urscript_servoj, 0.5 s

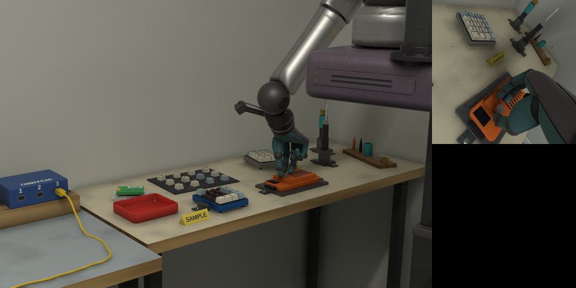R joints 53 85 37 107 50 -69 -25, 422 -203 867, 1 0 -100, 17 -98 0, 26, tips 15 26 124, 23 68 126, 6 67 125, -10 40 66, -22 39 60. Torso joints 904. Base. Camera -442 1091 1311, 63 -74 -24, -76 -65 0
servoj([0.9190, 1.4801, 0.6405, 1.8679, 0.8759, -1.2064, -0.4353])
rq_move(186)
set_thumb([0.015, 0.026, 0.124])
set_index([0.023, 0.068, 0.126])
set_middle([0.006, 0.067, 0.125])
set_ring([-0.010, 0.040, 0.066])
set_little([-0.022, 0.039, 0.060])
set_torso([0.904])
set_base([0.000, 0.000, 0.0000])

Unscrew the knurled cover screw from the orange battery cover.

servoj([0.9174, 1.6727, 0.9388, 1.3863, 1.6378, -1.5769, 0.0815])
rq_move(185)
set_thumb([0.015, 0.027, 0.124])
set_index([0.023, 0.068, 0.125])
set_little([-0.021, 0.039, 0.059])
set_torso([0.903])
set_base([0.000, 0.000, 0.0002])
